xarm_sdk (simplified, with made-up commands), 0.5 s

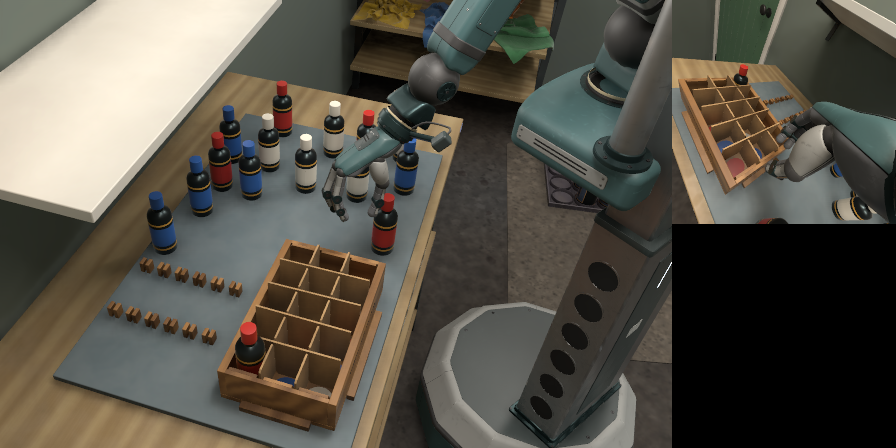R 164 522 981, -18 10 -98, 49 87 0, 32, tips 15 23 125, 21 70 126, 4 70 126. Base. Camera -409 1058 1690, 55 -47 -69, -62 -78 4
arm.set_servo_cartesian([163.8, 521.6, 981.0, 179.9, -11.9, 150.8])
arm.set_gripper_position(282)
arm.move_thumb(15.2, 23.2, 124.8)
arm.move_index(21.3, 69.7, 125.7)
arm.move_middle(3.8, 70.4, 125.7)
base.move(0.0, 0.0, 0.0)

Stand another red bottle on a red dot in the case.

arm.set_servo_cartesian([191.4, 428.8, 975.8, 180.2, -12.1, 144.4])
arm.set_gripper_position(281)
arm.move_thumb(15.3, 22.7, 124.7)
arm.move_index(21.3, 69.6, 125.7)
arm.move_middle(3.9, 70.4, 125.6)
